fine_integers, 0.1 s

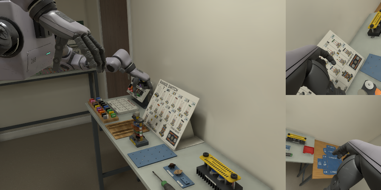R 325 -310 599, 0 0 -100, 100 0 0, 96, tips 15 -12 123, 26 105 124, 5 106 125, -16 106 122, -40 102 103. L 410 411 275, 2 0 -100, -100 -6 -2, 44, tips 15 -6 125, 24 -87 126, 5 -44 74, -11 -40 66, -27 -38 59. Base. Camera 550 -956 752, -10 94 -33, 100 9 -4
32531,-30990,59885,-22203,-22211,-16,9600,1501,-1204,12307,2592,10541,12444,500,10632,12533,-1610,10617,12174,-3972,10201,10319,41008,41056,27471,-22714,21416,-214,4380,1503,-642,12475,2412,-8689,12577,500,-4356,7421,-1133,-4031,6561,-2710,-3785,5923,0,0,0

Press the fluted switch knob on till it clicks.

32508,-31047,59872,-22211,-22214,4,9600,1499,-1202,12307,2592,10540,12445,500,10631,12533,-1610,10615,12175,-3972,10200,10320,41173,41130,27625,-22668,21484,-277,4617,1518,-453,12468,2420,-8812,12571,500,-4364,7374,-1139,-4030,6571,-2716,-3787,5846,-5,-12,-2
